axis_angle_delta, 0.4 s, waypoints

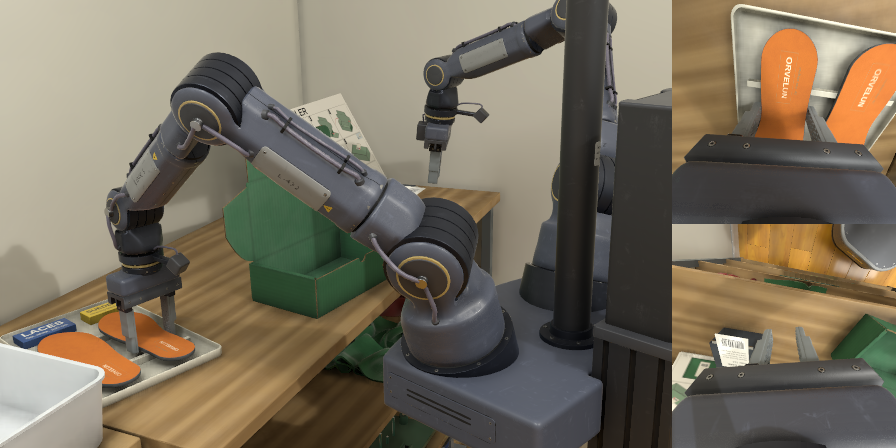R 518 -328 151, 13 0 -99, -57 82 -7, 33. L 504 391 24, 0 0 -100, -11 99 0, 63. Base. Camera -586 941 578, 71 -63 -30, -67 -74 -4

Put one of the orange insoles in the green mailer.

right position: 0.0 0.0 0.0
left position: 0.1 0.0 2.5; gripper: 5.9
base: 0.0 0.0 0.0
